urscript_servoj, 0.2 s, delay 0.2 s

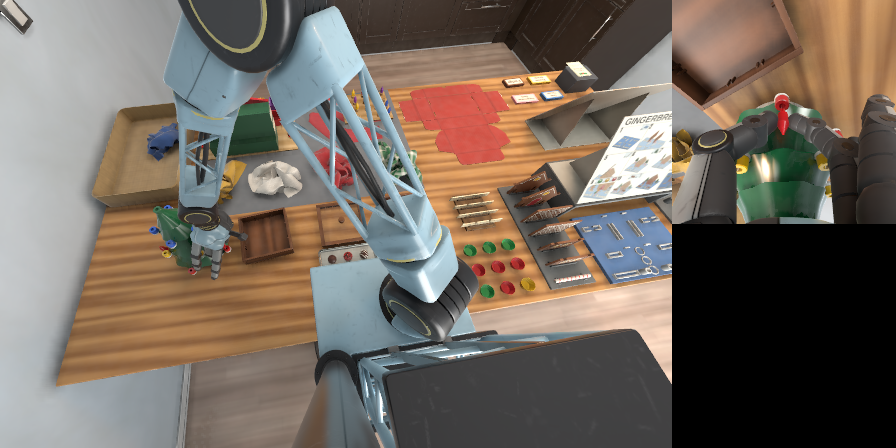R joints -38 36 25 121 -37 16 -61, 351 527 886, 4 21 -98, -90 43 6, 9, tips 0 -19 175, 30 103 174, 0 14 177, -30 95 176. Torso joints 525. Base. Camera 1 194 1655, 43 -7 -90, -16 -99 0
servoj([-0.6645, 0.6358, 0.4403, 2.1183, -0.6534, 0.2862, -1.0687])
rq_move(239)
set_thumb([0.000, -0.019, 0.175])
set_index([0.030, 0.103, 0.174])
set_middle([0.000, 0.014, 0.177])
set_ring([-0.030, 0.095, 0.176])
set_torso([0.525])
set_base([0.000, 0.000, 0.0000])

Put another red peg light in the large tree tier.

servoj([-0.6981, 0.6597, 0.3988, 2.1185, -0.6739, 0.2517, -1.0474])
rq_move(255)
set_thumb([0.000, -0.010, 0.172])
set_index([0.030, 0.108, 0.170])
set_middle([0.000, 0.002, 0.172])
set_base([0.000, 0.000, -0.0002])
